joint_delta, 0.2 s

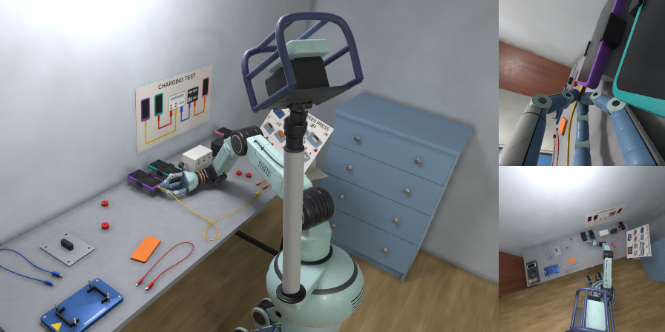R joints 22 65 74 93 88 39, 608 1 43, 42 91 -7, -14 -1 -99, 2, tips 0 -12 146, 4 5 145, -7 5 147. Torso joints 229. Base. Camera -420 1078 1072, 43 -74 -51, -82 -56 11

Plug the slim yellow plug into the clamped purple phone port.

R502494515502499493503t500497500i502501500m498501500 B500500500
